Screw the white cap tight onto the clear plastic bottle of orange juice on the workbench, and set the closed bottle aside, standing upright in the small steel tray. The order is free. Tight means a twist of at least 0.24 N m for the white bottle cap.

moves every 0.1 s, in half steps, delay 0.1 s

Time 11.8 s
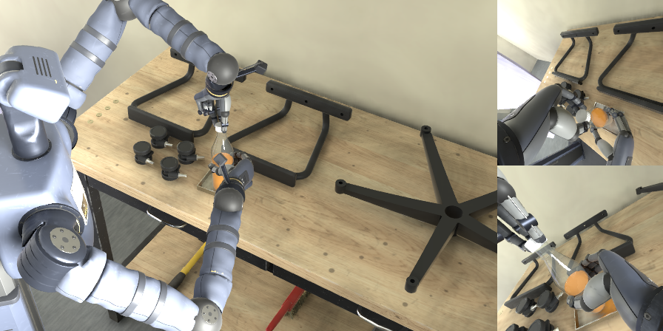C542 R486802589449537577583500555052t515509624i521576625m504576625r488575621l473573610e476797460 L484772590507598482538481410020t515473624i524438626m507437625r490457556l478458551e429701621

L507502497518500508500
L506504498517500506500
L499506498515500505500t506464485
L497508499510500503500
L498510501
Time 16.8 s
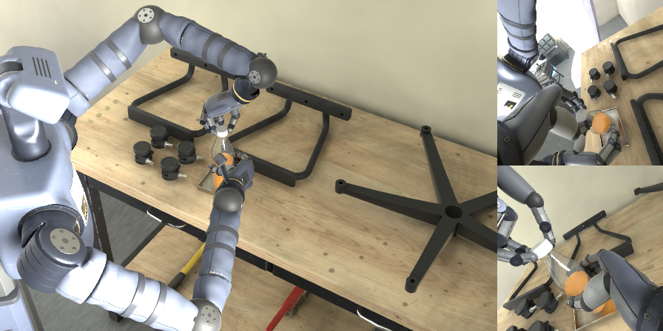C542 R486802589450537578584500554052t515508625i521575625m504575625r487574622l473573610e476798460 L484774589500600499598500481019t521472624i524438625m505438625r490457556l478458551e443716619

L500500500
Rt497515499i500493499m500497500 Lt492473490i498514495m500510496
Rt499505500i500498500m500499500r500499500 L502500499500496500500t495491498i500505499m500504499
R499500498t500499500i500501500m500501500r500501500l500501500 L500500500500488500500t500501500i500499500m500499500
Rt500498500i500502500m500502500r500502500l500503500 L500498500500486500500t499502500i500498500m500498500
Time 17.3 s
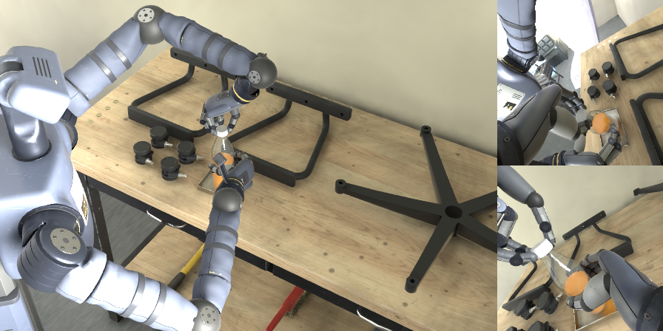C542 R486802589450538578584500553053t515508625i521575625m504575625r487574622l473573610e475798460 L485774589500600499598500480019t522472624i524437625m505439625r490457556l478458551e443716619

R502500495t500497500i500503500m500503500r500504500l500504500 L500494500500486500500t499503500i500497500m500496500
R516494474t500497500i500504500m500504500r500504500l500505500 L500478500501484497500t499504500i500496500m500496500e491484499
R530486451499500498500t499490499i500516499m500514500r500516500l500515499 L496460500501482497500t496511500i500488500m501486500r500502504l500501504e485472500
R542472433494500496500t499484498i500522499m500521500r500518500l500521496 L480452499499480492500t495517500i500481500m501480500r500501504l500501503e467466513
R546460426488498492500t499485498i500517500m500521500r500520500l500519494 L463452500500478483500t495520500i500478500m501477500r500502507l501502506
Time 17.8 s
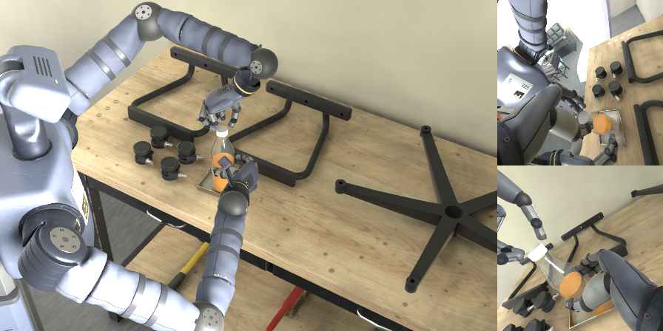C542 R490801583450538578584500554067t516502625i521584626m504583625r487582622l472582610e477795454 L484770589501600500600499497033t521479624i524431626m505431625r490458557l478459552e441713619

R538446439480498487500t500493499m500513500l500512495 L447458502501480476500l501501503
R527436459474500483500t500499500i500503500r500509500l500506497 L436468502501486471500t498507500r500501505l500500503
R520434468471500481500i500503500 L432472502501488470500r500500502l500500502e411478551
R519440471471500481500 L434474501501486470500t499500500r500500502l501501502e408484545
R516452474477500486500 L437474499501486470500l501500501e412494539
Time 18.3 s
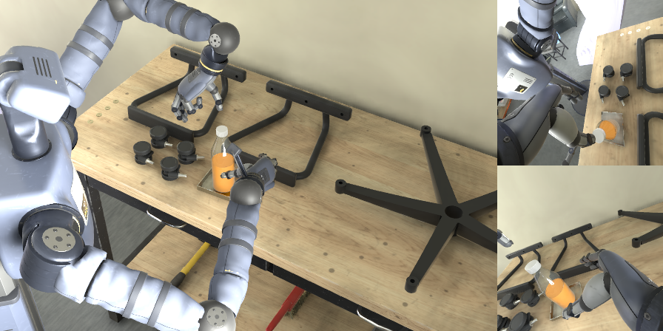C542 R499788569455556569584500555096t515489623i521603625m504604625r487603622l472602604e484776444 L473760589521598502597479513075t516498624i524409626m506408625r490460564l478460557e420706632

R512466482485500489500 L439476499500488474500l501500501e420504536
R507482491491500495500 L450482499500492478500e438508527
L466488501500494485500e455506518
L485494500501496493500
L497498499
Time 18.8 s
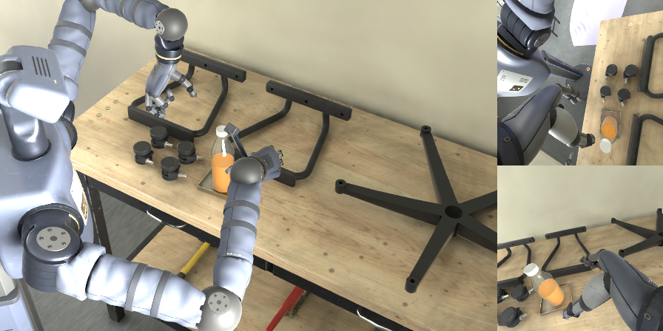C542 R503779563461571559584500554096t515489623i521603625m504604625r487605622l472603603e487766444 L457753590546588506586454523075t515498624i524409626m506408625r490460566l479461559e400706640

hold
R500500500
hold
hold
hold
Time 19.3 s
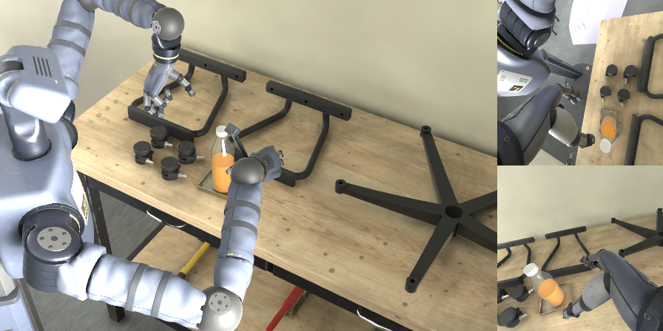C542 R503779563461571559584500554096t515489623i521603625m504604625r487605622l472603603e487767444 L457753590547588507585453523075t515498624i524409626m506408625r490460566l479461559e400706640

hold
hold
hold
hold
hold
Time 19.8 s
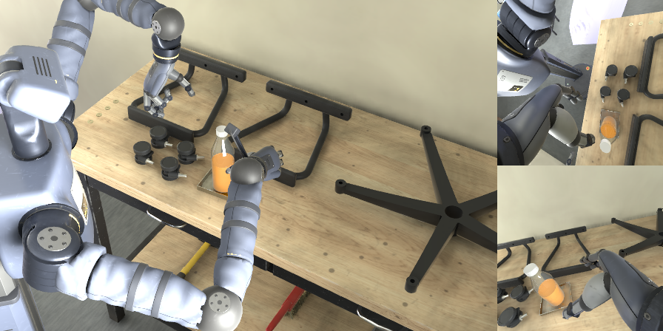C542 R503779563461571559584500554096t515489623i521603625m504604625r487605622l472603603e487767444 L457753590547588507585453523075t515498624i524409626m506408625r490460566l479461559e400706640

hold
hold
hold
hold
hold
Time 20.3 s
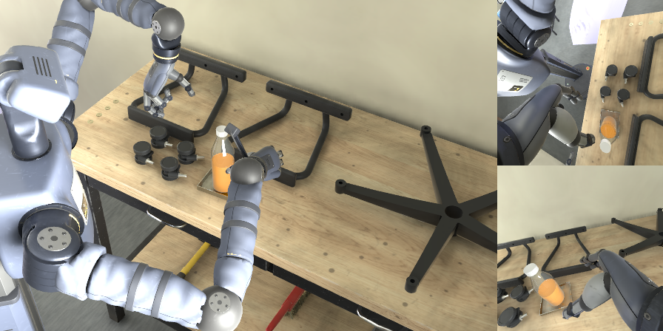C542 R503779563461571559584500554096t515489623i521603625m504604625r487605622l472603603e487767444 L457753590547588507585453523075t515498624i524409626m506408625r490460566l479461559e400706640

done
